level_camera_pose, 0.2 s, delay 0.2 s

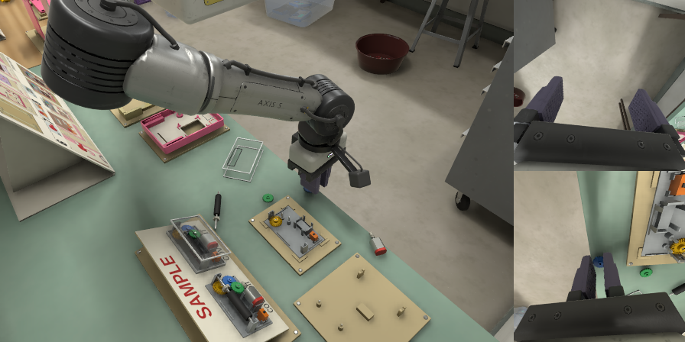R 89 534 482, 0 100 0, -72 0 -69, 15. L 597 318 671, 0 100 0, -79 0 -62, 94. Camera 571, -2 72 69, 100 3 0
R522633370500600500428500431015 L649579418500600500421500438094

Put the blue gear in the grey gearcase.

R522638371
